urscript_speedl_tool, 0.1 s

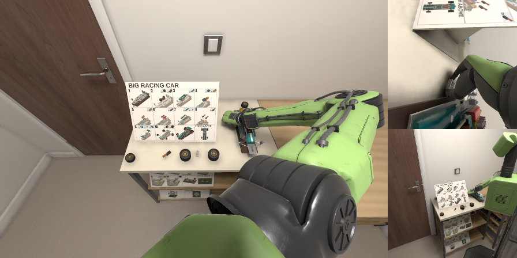R 204 624 528, 27 87 42, -85 0 53, 16, tips 15 25 124, 15 70 125, 6 43 74, -10 40 66. Base. Head -38 52. Camera 639, 0 79 61, 100 0 0

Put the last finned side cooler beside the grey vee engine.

speedl(in_tool([0.000, 0.000, 0.000, 0.00, 0.00, 0.00]), a=5)
rq_move(255)
set_thumb([0.001, 0.034, -0.011])
set_index([0.011, -0.024, -0.011])
set_middle([0.000, 0.000, 0.000])
set_ring([0.000, 0.000, 0.000])
set_base([0.000, 0.000, 0.00])
set_head([0.00, 0.00])
